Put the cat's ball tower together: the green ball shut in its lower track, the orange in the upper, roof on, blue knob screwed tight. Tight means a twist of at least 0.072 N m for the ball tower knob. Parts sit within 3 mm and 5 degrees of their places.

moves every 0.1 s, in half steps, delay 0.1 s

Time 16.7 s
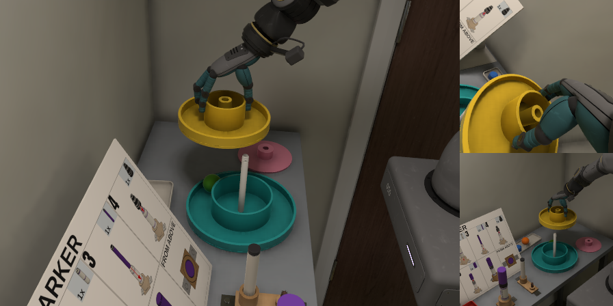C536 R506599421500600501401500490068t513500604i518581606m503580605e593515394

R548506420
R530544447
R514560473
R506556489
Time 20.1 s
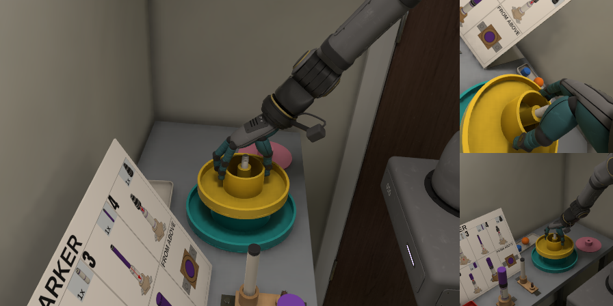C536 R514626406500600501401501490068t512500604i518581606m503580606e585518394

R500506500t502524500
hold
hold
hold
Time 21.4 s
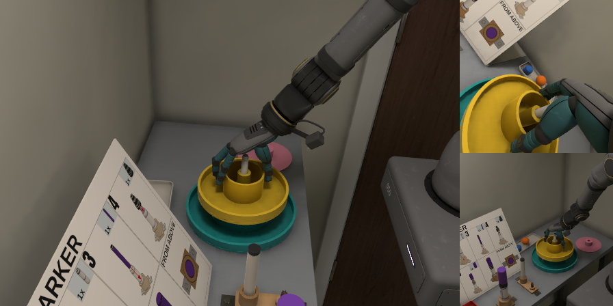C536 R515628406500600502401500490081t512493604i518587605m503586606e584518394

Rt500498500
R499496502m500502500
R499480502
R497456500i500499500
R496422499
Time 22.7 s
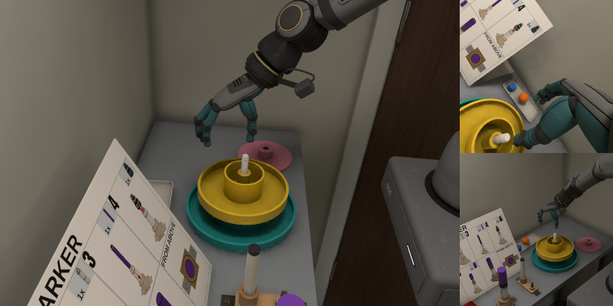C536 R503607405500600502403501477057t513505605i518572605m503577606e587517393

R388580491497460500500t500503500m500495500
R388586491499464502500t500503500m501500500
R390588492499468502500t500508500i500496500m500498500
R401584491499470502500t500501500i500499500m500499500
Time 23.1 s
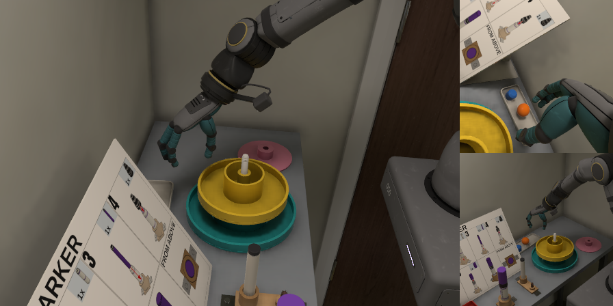C536 R486619404501600501409501458049t513510605i518570605m504572605e567529396

R414576491497472503500t500498500m500497500
R437564495497476503500m500498500
R458550497497480503500i500501500
R477534499
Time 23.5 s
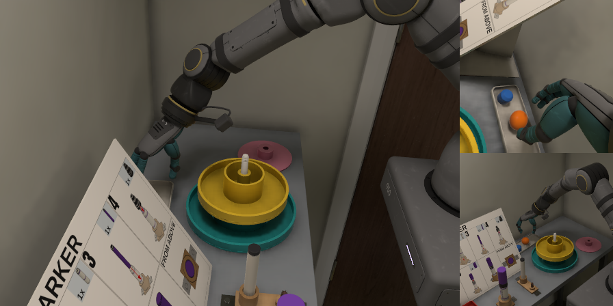C536 R474630403501600500417501445047t513510605i518569605m503570605e555542399

hold
hold
hold
hold
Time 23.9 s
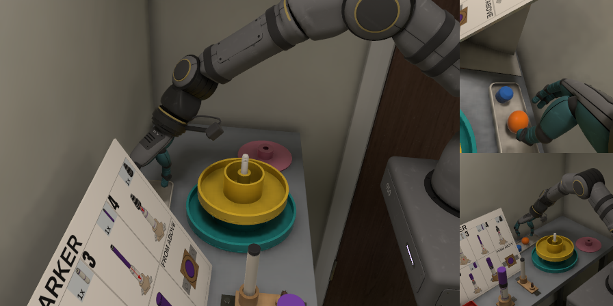C536 R472634403500600500419500442048t512509605i518569605m503570605e554544400

R500514500
R501528498
R501540498
R500542500
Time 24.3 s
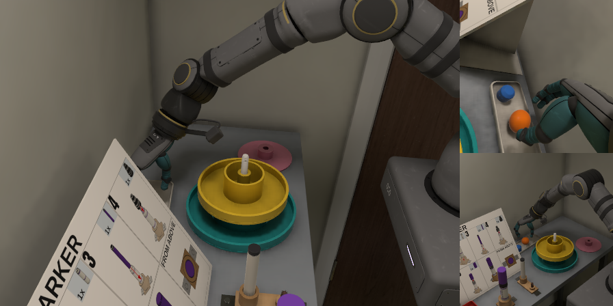C536 R472637402500600499419500442048t512509605i518569605m503570605e553546401

R499536502
R500530500t500502500i500497500m500497500
R500520500t500504500i500495500m500495500
Rm500495500
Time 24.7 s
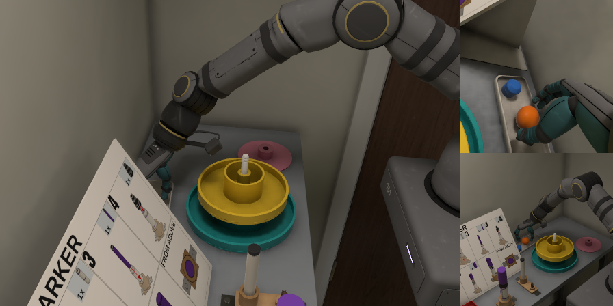C536 R472642402500600499419500442045t513510605i518567605m503568606e552549402

Rt500505500i500495500m500495500
R500502500t500504500i500495500m500495500
Rt500504500i500495500m500495500
R500500500t500505500i500495500m500495500
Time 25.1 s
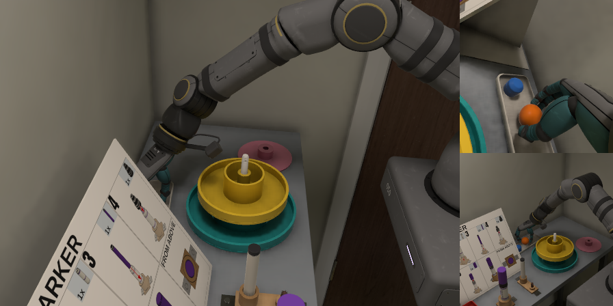C536 R472643402500600499419500442036t513514605i518562605m503562606e551549402

Rt500501500i500499500m500499500
Rt500506499i500497499m500498499
Rt501512498i499494499m500497499
Rt501515497i499491498m500496498
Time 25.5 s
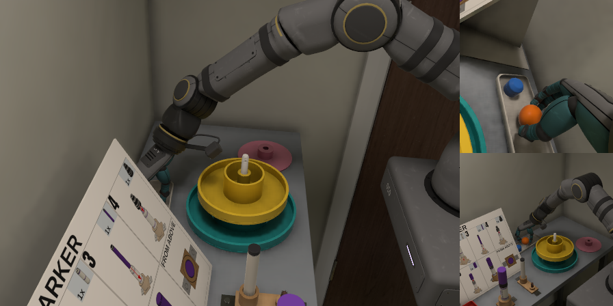C536 R472643402500600499419500442033t513515605i518561605m503561605e551549402

R500496500
R500478500t501515497i500490498m500494498
R505454504
R525432513
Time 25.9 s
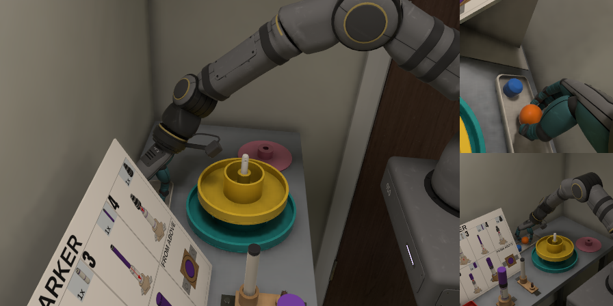C536 R472640402500600500419500442032t513516605i518560605m503561605e552548402

R553418523
R580418538e564414498
R601424547
R613432552501500498500
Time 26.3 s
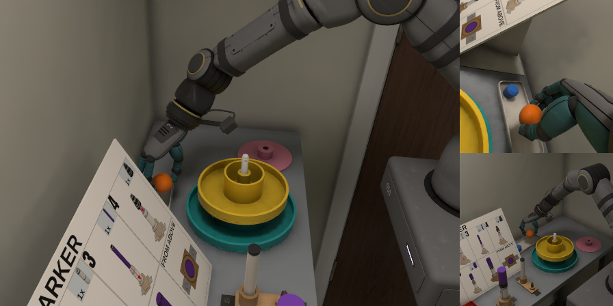C536 R481629407499600500419499442032t513516605i518560605m503561605e560536402

R617438553
R611446550
R600456546
R579470536
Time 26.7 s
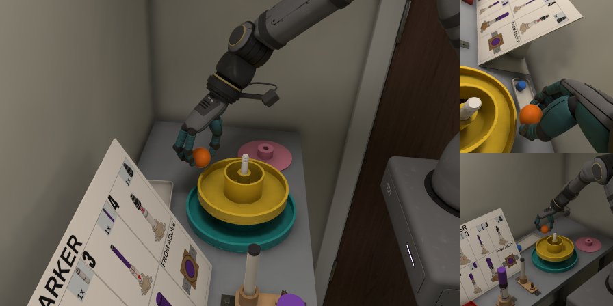C536 R496621413499600500419500442032t513516605i518560605m503561605e570527402

R556482526
R536492516
hold
hold
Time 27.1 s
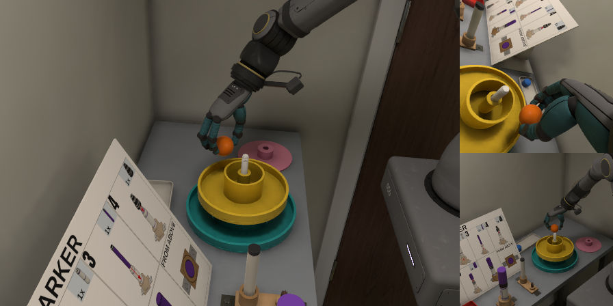C536 R505618417500600500419500442032t513516605i518560605m503561605e577523402

hold
hold
hold
R500516500
R500534500
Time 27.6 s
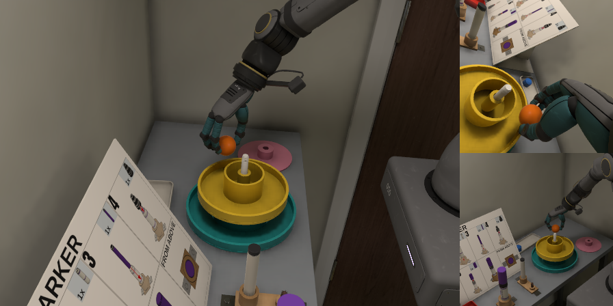C536 R506618417500600500419500442032t513516605i518560605m503561605e577523402

R500550500
R500558500
R500554500
R500546500
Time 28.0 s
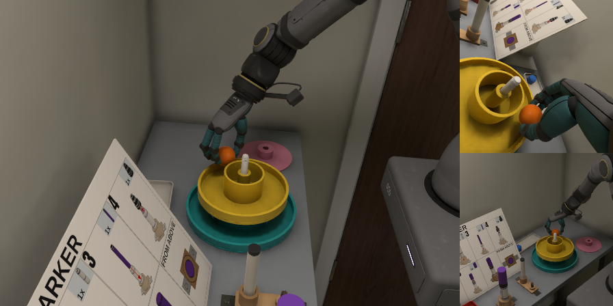C536 R506625417500600500419500442032t513516605i518560605m503561605e575525404

R500532500
R500518500t500511498i499493498m501496499
R500510500t500504500i500497500m500499500
R499506502t500499500i500501500m500501500
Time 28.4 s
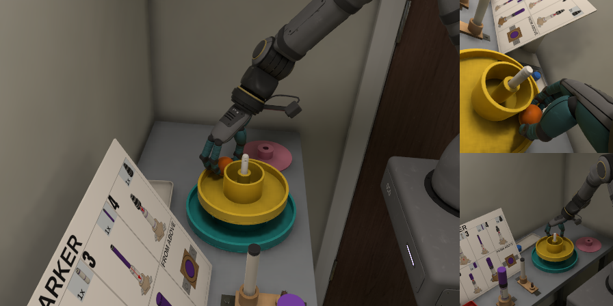C536 R506630417500600500419500442033t513515605i518560605m503561605e572527406

Rt500499500m500501500
Rt500498500i500502500m500502500
Rt500498500i500503500m500503500
R500500500t500495500i500507500m500506500
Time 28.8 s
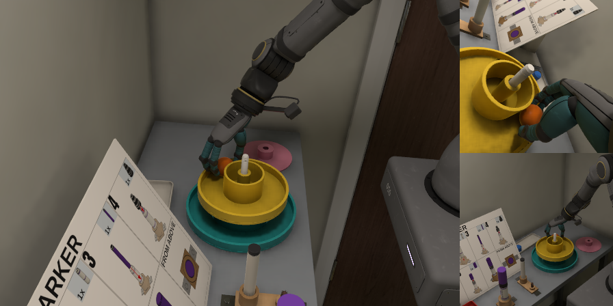C536 R506630417500600500419500442036t512513605i518562605m503563605e571527406

Ri500507500m500506500
Rm500505500
hold
R500496500
R500476500
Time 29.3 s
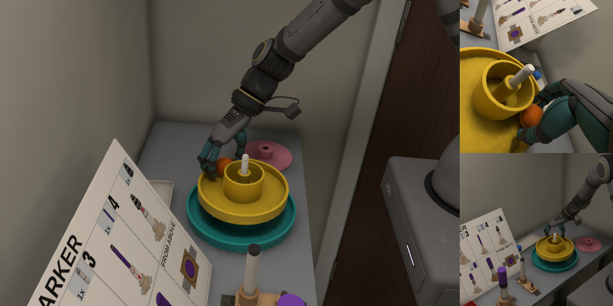C536 R506630417500600500419500442047t512509605i518569605m503569605e571527406

R500452503t500501500
R507430514500502500500
R517424527500506500500
R532446552500520500500
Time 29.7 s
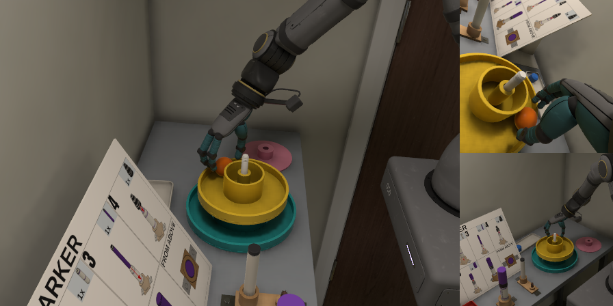C536 R506624418500600500419500442047t512510605i518569605m503569605e576524404

R546480574498532499500
R557518594498542499500
R564544605500546500500
R569562611500544500500
